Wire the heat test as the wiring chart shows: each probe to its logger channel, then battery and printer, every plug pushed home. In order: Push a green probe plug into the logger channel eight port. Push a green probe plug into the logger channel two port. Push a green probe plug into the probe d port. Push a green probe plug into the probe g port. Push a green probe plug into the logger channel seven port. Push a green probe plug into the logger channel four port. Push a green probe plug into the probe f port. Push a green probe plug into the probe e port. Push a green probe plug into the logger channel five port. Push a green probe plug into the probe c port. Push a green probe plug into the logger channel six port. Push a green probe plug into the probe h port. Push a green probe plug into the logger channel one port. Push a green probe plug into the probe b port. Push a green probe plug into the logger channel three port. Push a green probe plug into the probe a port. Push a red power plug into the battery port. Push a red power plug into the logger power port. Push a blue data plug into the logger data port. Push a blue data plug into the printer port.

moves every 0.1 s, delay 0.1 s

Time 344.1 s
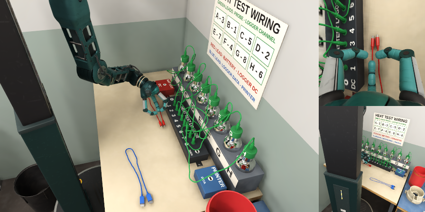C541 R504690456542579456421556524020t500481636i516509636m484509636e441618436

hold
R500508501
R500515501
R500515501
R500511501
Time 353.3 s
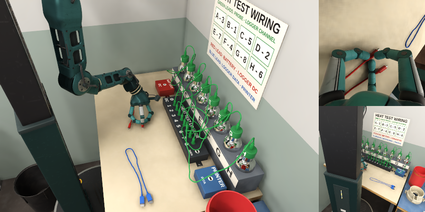C541 R484699445510582444422472444011t500486636i512507636m488507636e430618419

R502502499t500504500i496497500
Rt500500499i499499499m501499499
Rt500501498i496498497m504498497
Rt500502498m505497496
Rt500502498
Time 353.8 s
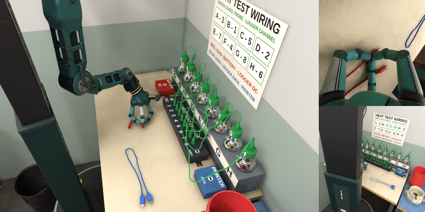C541 R484699445510582444422472445007t500488636i509505635m489506636e430618419

Rt500503498
Rm505497496
Rt500504497m506496496
R500500499i498499500m507496495
R500498499t500505496m507495494
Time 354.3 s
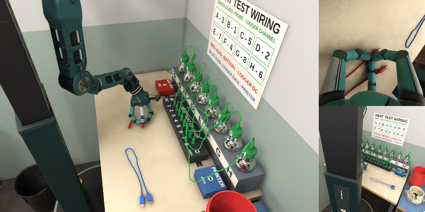C541 R484699445510582444422472445006t500488636i508504634m489506636e430618419

R501495499t500506496i497499500m508495494
R500492500i497498499m509494493
R500489500t500507495i496498497m509494492
R500487500t500508495i492495494m510494493
R500486500i492495494
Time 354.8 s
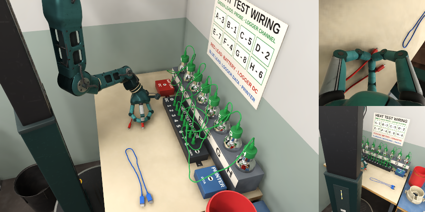C541 R484695445510582444422472445004t500489636i507504634m490506636e429618417

R500485499t500508495i493496495m511494492
R500488500t500509494i492495494m512493491
R500494500
Rt500510493i491495493m513492489
Rt500511492i490494492m514492488
